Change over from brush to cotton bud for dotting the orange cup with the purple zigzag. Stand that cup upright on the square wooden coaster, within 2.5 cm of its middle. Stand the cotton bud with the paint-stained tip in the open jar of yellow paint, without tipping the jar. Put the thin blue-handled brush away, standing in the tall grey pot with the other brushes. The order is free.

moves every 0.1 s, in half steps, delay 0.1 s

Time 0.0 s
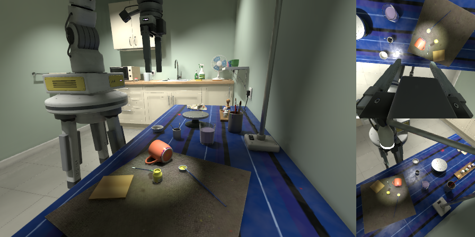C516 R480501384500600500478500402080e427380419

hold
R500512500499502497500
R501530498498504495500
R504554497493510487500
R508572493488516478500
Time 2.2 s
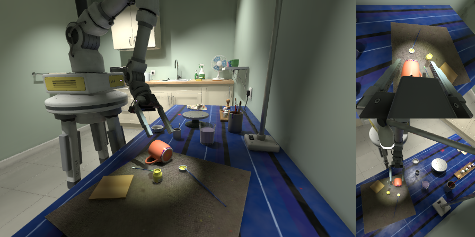C516 R485552374544570443434483427080e475424410

R501562498500496500500
R502558501
R499550502500498500500
R500540500
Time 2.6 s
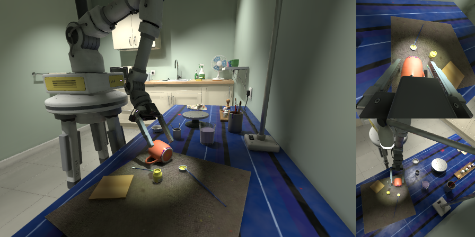C516 R485562374545570444435483426080e480437408

R500532500
R500526500
R500520500e501524489
R500516500
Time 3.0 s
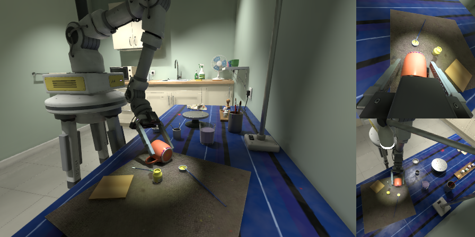C516 R485568374545570444435483426080e481443407

R500510500
hold
hold
R500500500500500500460
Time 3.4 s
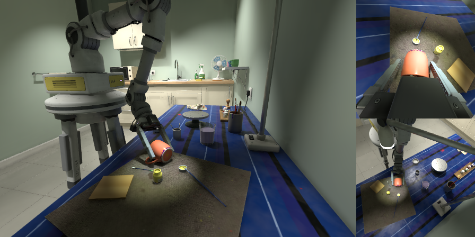C516 R485570374545570444435483426080e481444406

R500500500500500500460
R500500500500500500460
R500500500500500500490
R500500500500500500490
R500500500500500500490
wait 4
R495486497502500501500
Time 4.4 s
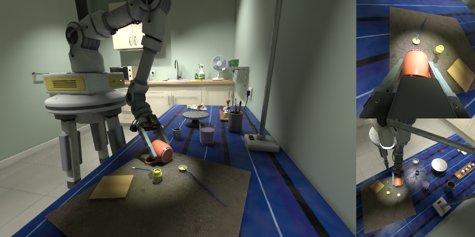C516 R485570374545570444435483426066e481444406

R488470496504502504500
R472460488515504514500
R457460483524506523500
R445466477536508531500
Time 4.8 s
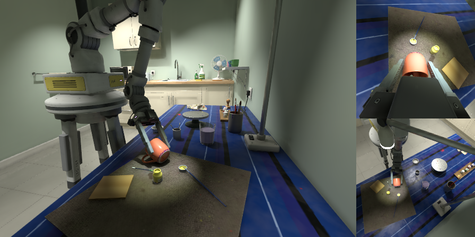C516 R479563372536580451435484426067e476431403

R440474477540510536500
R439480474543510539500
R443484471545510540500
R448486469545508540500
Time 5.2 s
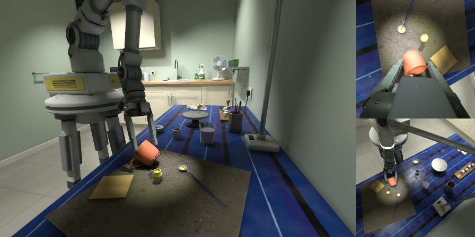C516 R469559367514595471434488426068e462414396

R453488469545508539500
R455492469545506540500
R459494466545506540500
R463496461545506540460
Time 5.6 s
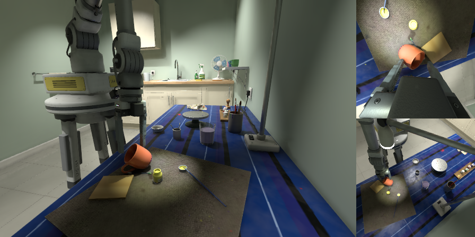C516 R461558361488599500433492426056e454414387

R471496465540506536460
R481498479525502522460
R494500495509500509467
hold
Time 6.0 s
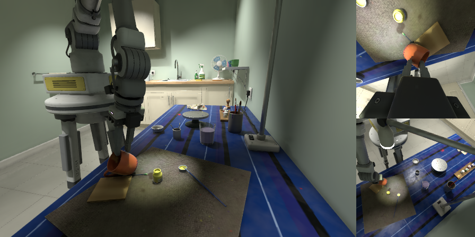C516 R457556356472594519433495426008e454422380

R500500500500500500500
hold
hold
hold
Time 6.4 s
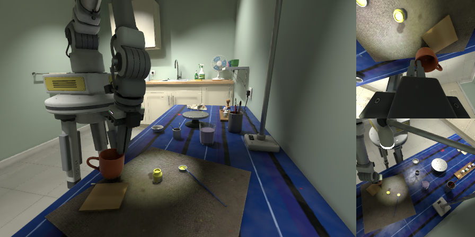C516 R457556356473594519433495426004e454422380

R500500500
hold
R501496494
R500494487
R503490477498500495500
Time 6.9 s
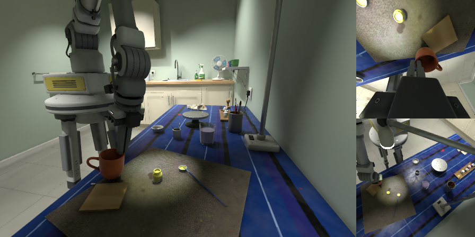C516 R457556355473594519433495426004e453422380

R504490470497500492500
R505488462497500487500
R506490456496500485500
R506494452497500483500
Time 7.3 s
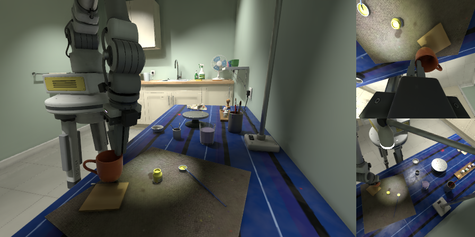C516 R458554347481597517433500426004e449420376

R506500452497500483500
R506506456497500487500
R503510463
R504514475499500497500
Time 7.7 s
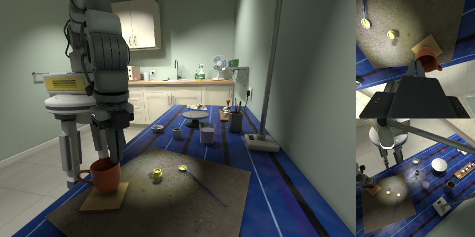C516 R459555339488598516433504426004e443422371

R501516485
R500514491
R501510494
R502510496
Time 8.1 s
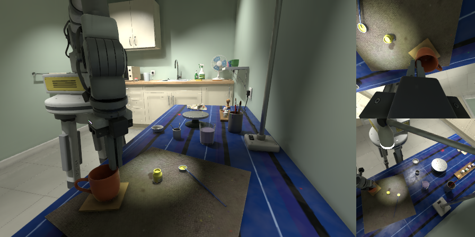C516 R460558337489598516433504426004e443425370

R501508498
hold
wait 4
R500502500
hold
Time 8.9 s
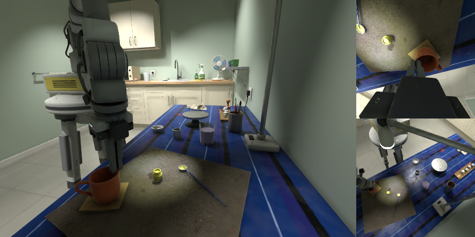C516 R460559337488598516433504426004e444426369

hold
R498504499500500500514
hold
R498502499
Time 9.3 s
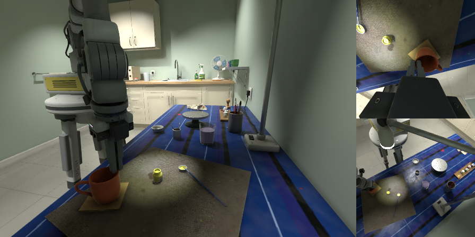C516 R460559337488598516433504426018e444426369

hold
hold
hold
R503482499
R504460497499498497500
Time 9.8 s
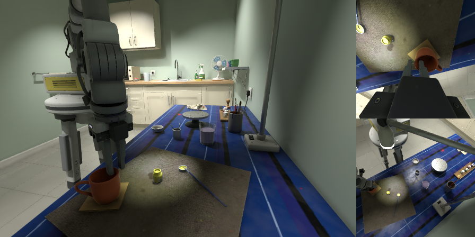C516 R460557337489598516433504426018e444425369

R499440493495492493500
R489438495488484487500
R472452502481474479500
R459474511479468471500
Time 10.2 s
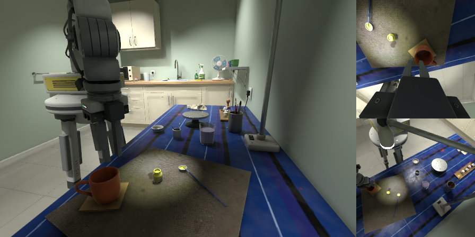C516 R457547337498600506443504418018e437414373

R452496516479464467500
R454510515480462465500
R461518516482460464500
R465522516483462462500
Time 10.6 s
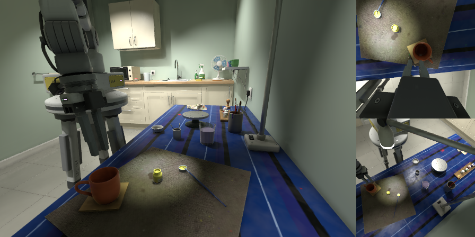C516 R448549340521598495467503406018e415408369

R469526518486462461500
R470530519489462461497
R472538520494462459500
R473546518496464460500
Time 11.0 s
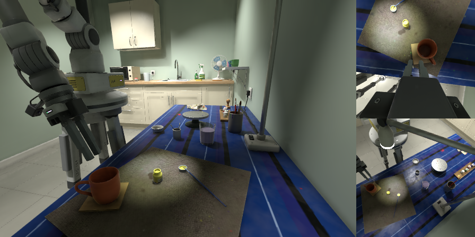C516 R443554343543590497489501401015e378421361

R480550512495470466500
R487548507497478476500
R494532504500488487500
R496516503501496494500
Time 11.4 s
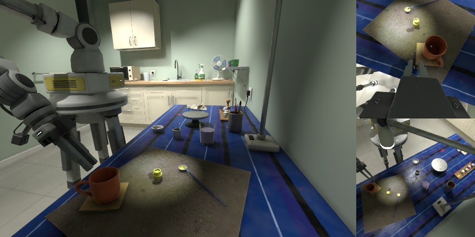C516 R440563344558581503505500400015e354443362

hold
hold
hold
R500518500
R501536503
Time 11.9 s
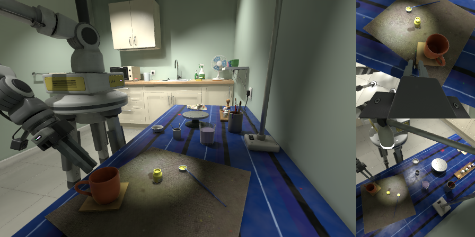C516 R440563345559581503505500400015e353445362

R501544503
R499538502
R500532500
R501526498
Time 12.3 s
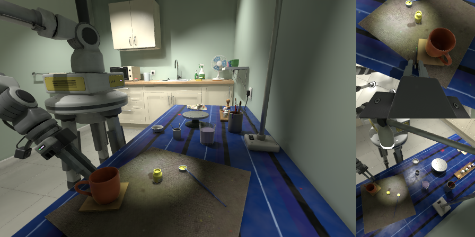C516 R440571345559581503505500400015e354452360

R500520500
R498514499
R498508499
hold
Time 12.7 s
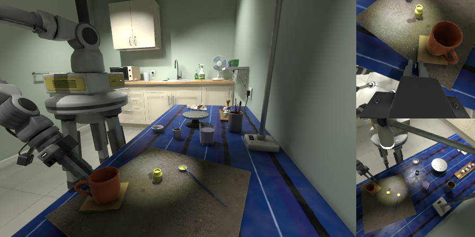C516 R440574345559581503505500400015e354455360

hold
R500502500500500500485
hold
hold
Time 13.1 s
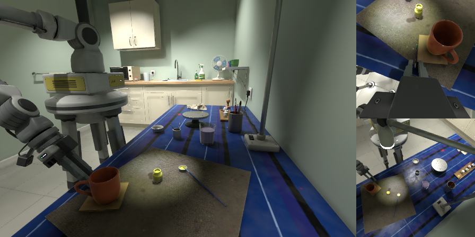C516 R440574345559581503505500400004e354455360

hold
R501502503
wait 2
R504486502501498503500
R507472504502494505500
R518458505499484515500
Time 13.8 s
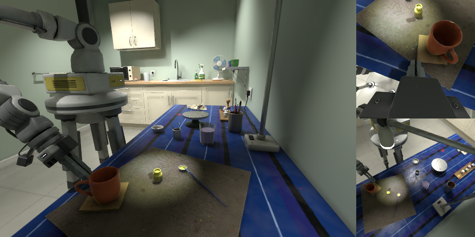C516 R441572345558582504507500400004e356451359

R522454509496472525500
R529456510494462535500
R529460508492458538500
R530466506489458539500
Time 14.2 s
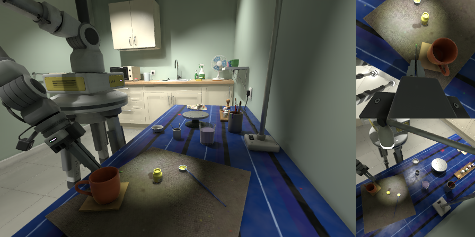C516 R445565347542590511525500403004e380432355

R527470505485458539500
R526472502481458538500
R526474502480458535500
R529474501478458534500
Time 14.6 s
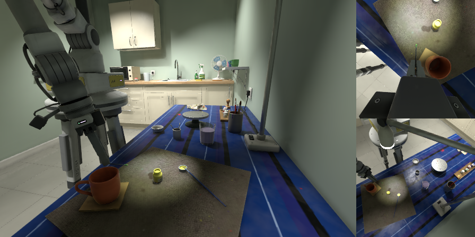C516 R450559347515598509551500414004e411418361

R527478500475458532500
R530478497471458530500
R530478497470458528500
R533476497469458527500
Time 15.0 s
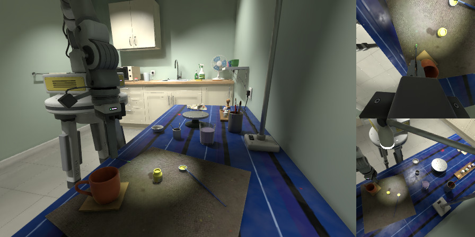C516 R456554347494600493573499432004e437411375

R533478497467458526500
R538478497466458523500
R540478496463458520500
R538480497466462514500e615530650
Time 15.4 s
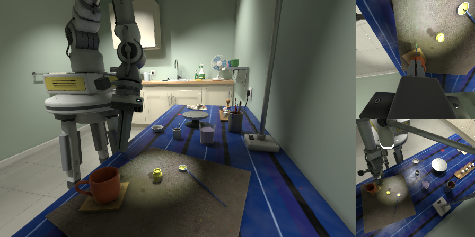C516 R463550346484593466591500458004e460411398

R538484499468466511500
R536488500470468510500
R538488501470470510500
R543484499471470508500e568634698
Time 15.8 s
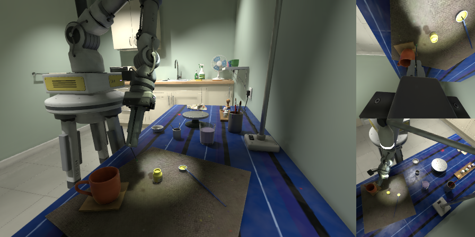C516 R469547346488584447597500477004e480426432

R548486497469470504500e541652686
R561492499468466502500
R560504501470470501500
R544520502480480499500
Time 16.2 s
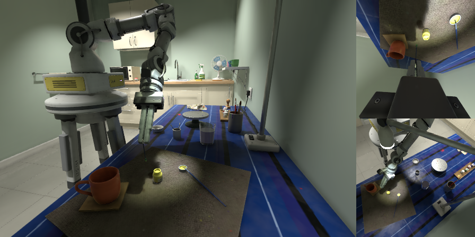C516 R481545346500570428600500500004e485455463

R521526502
R506516501498496499500
R502506501
hold
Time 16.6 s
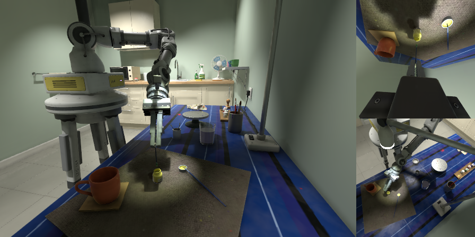C516 R483549347503567426600500504004e484464468

hold
hold
R500508500
R499516502
R499524502
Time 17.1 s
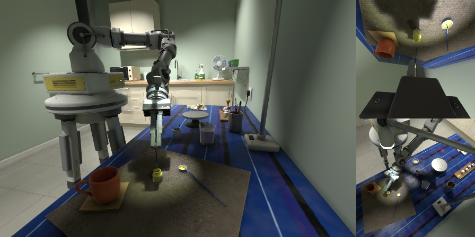C516 R483551347503567426600500504004e484465468

R498526504
R499528502
R499528502
R501526503
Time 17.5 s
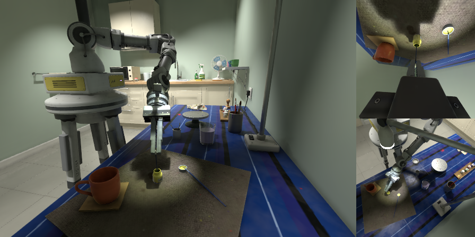C516 R483556347503567426600500504004e484470468

R501522503
R501516503
R499512502
hold
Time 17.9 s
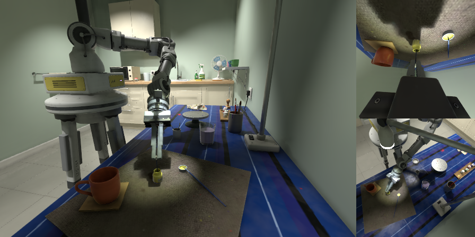C516 R483559348503567426600500504004e483473469

R500504500500500500518
R502500501
hold
hold
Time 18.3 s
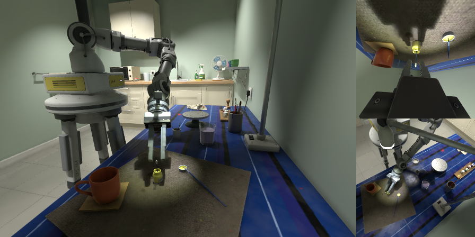C516 R483559348503567426600500504022e483473469

hold
hold
R498482508
R501464516
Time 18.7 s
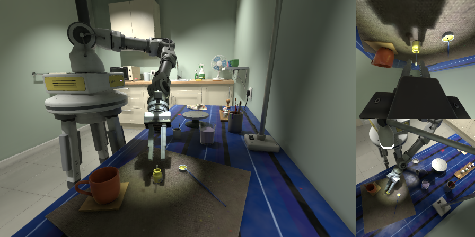C516 R483557349503567426600500504022e483472469

R508446524504494500500
R520440526511486501500
R547452517519474503500
R574472504527464505500e513440457
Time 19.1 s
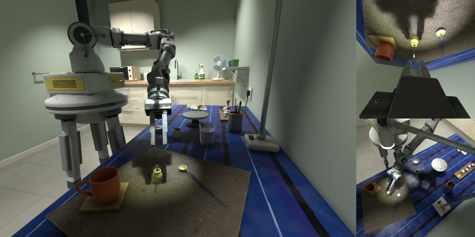C516 R489547353511573433599500516022e483460471

R586500490530456506500
R581522485531454509504
R571546484529456510500
R561558486526460511500
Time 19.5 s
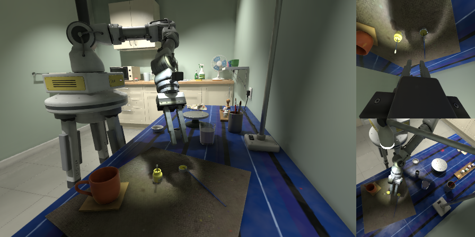C516 R505553350522586454590500544026e487455456

R540562491520470510500
R522554496513480506500
R509536500505490503500
hold
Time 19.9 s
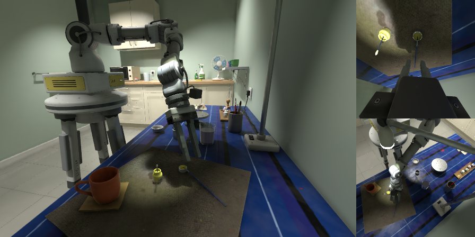C516 R509562349524590463584500554026e489460446

hold
hold
hold
R498520499
R498540499e503534495
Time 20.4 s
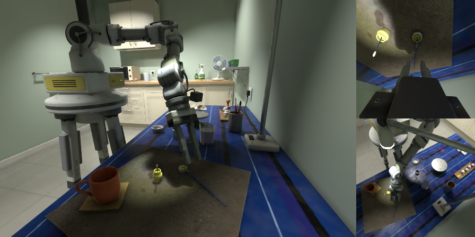C516 R509564349524590463584500555026e489461446

R498548499
R500540500
R500530500
R500526500
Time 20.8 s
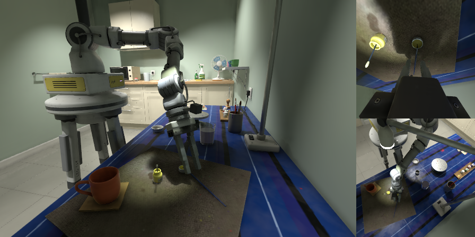C516 R509571349524590463584500555026e489467444

R500522500
R500516500
R500510500
hold
